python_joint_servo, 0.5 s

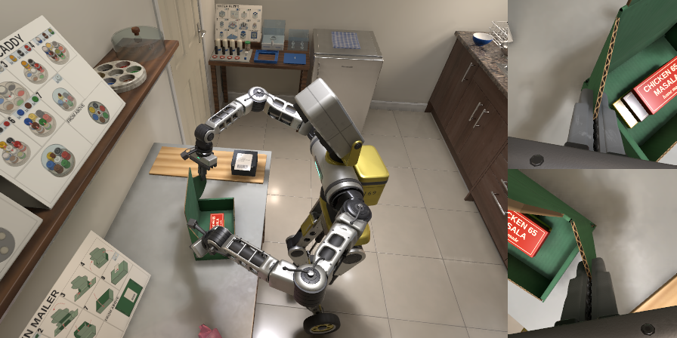R joints 109 30 -109 78 108 -72 -1, 554 -131 193, 16 16 -97, 72 -69 0, 2. L joints 101 53 -104 95 102 -46 -10, 557 175 175, 41 -46 -78, -75 -66 0, 2. Torso joints 440. Base. Camera 416 799 1156, -6 -70 -71, -100 9 0
right.servo_j([1.905, 0.524, -1.895, 1.368, 1.889, -1.256, -0.023])
right.gripper.move(0.002)
left.servo_j([1.763, 0.917, -1.817, 1.663, 1.780, -0.804, -0.169])
left.gripper.move(0.002)
torso.move(0.440)
base.move(0.000, 0.000, 0.000)

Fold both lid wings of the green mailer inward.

right.servo_j([1.975, 0.473, -1.983, 1.447, 1.840, -1.196, 0.473])
right.gripper.move(0.000)
left.servo_j([1.857, 0.864, -1.925, 1.842, 1.316, -0.803, 0.634])
left.gripper.move(0.000)
